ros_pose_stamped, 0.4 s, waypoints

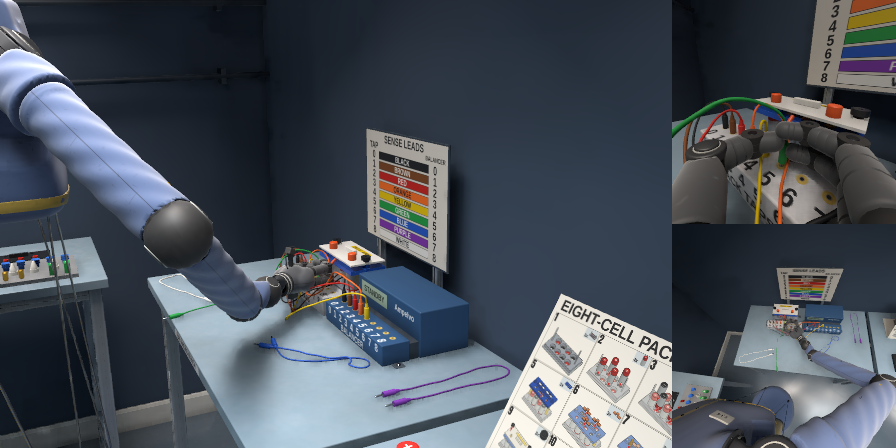R 783 -158 93, 78 62 -6, 62 -78 0, 0, tips 0 -11 158, 15 0 157, -15 13 163. Base. Camera 89 -1854 690, 39 89 -25, 91 -41 -2
pose: {position: {x: 0.7831, y: -0.1580, z: 0.0932}, orientation: {x: -0.686, y: -0.241, z: -0.648, w: 0.225}}
gripper: {position: 0.0000}
thumb: {thumb_x: 0.0000, thumb_y: -0.0109, thumb_z: 0.1584}
index: {index_x: 0.0152, index_y: -0.0001, index_z: 0.1570}
middle: {middle_x: -0.0152, middle_y: 0.0133, middle_z: 0.1626}
base: {forward: 0.0000, left: 0.0000, turn_left: 0.000}

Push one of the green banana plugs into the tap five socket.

pose: {position: {x: 0.7826, y: -0.1566, z: 0.0812}, orientation: {x: -0.686, y: -0.240, z: -0.648, w: 0.225}}
gripper: {position: 0.0002}
thumb: {thumb_x: 0.0000, thumb_y: 0.0032, thumb_z: 0.1493}
index: {index_x: 0.0152, index_y: -0.0058, index_z: 0.1525}
middle: {middle_x: -0.0152, middle_y: -0.0046, middle_z: 0.1525}
